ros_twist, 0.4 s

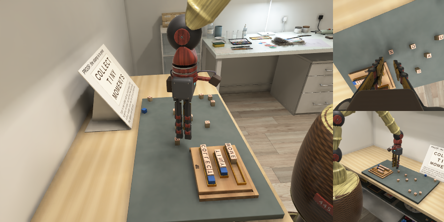R 476 -295 96, -1 1 -100, -60 -80 0, 32. Camera 703 157 472, -30 -80 -53, -93 38 -5

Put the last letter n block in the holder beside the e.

twist: {linear: {x: 0.031, y: -0.052, z: -0.015}, angular: {x: 0.00, y: 0.01, z: 0.52}}
gripper: {position: 0.032}
